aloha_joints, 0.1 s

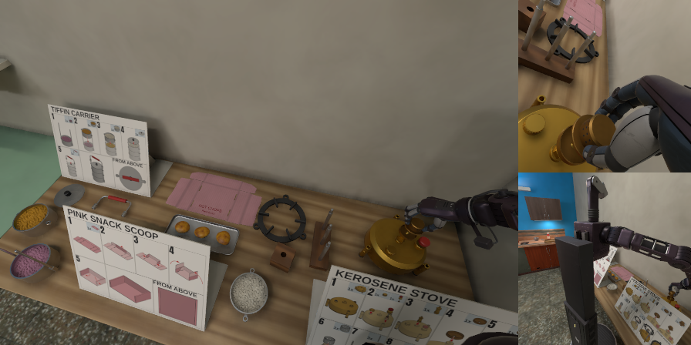R joints 62 74 -110 58 -14 44 73, 393 -476 199, 0 0 -100, 70 71 0, 29, tips 13 20 104, 20 61 105, 5 61 105, -9 35 47, -18 35 43. Torso joints 923. Base. Camera 126 -11 818, 62 -5 -78, -8 -100 0
[1.073, 1.287, -1.927, 1.020, -0.252, 0.772, 1.268, 0.36, 0.013, 0.020, 0.104, 0.020, 0.061, 0.105, 0.005, 0.061, 0.105, -0.009, 0.035, 0.047, -0.018, 0.035, 0.043, 0.923, 0.000, 0.000, 0.000]

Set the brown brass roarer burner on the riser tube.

[1.051, 1.270, -1.920, 0.997, -0.232, 0.773, 1.250, 0.18, 0.015, 0.034, 0.100, 0.018, 0.053, 0.103, 0.005, 0.055, 0.103, -0.009, 0.036, 0.047, -0.017, 0.034, 0.043, 0.923, 0.000, 0.000, 0.000]
